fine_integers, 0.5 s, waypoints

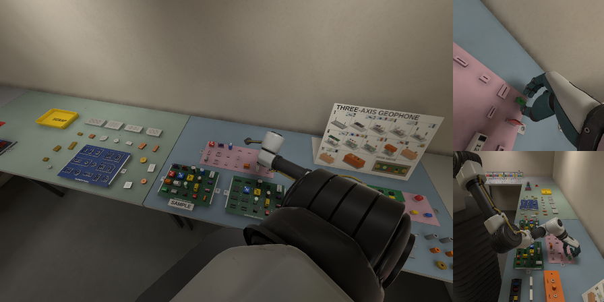R 313 -582 40, -12 -13 -98, 58 -82 4, 24, tips 15 27 124, 24 66 125, 7 66 125, -10 40 66, -21 39 59. Base. Head -41 52. Camera 47 -56 737, 47 -41 -79, -66 -75 0
31264,-58207,4023,29024,9146,-2368,2378,1502,2720,12415,2371,6580,12495,652,6616,12530,-981,4008,6595,-2093,3856,5943,0,0,0,-7200,8995

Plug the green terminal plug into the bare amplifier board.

31241,-58290,2706,29027,9150,-2373,2383,1546,2724,12386,2433,6623,12492,650,6621,12526,-989,4008,6610,-2060,3859,5943,-10,-10,1,-7196,8995
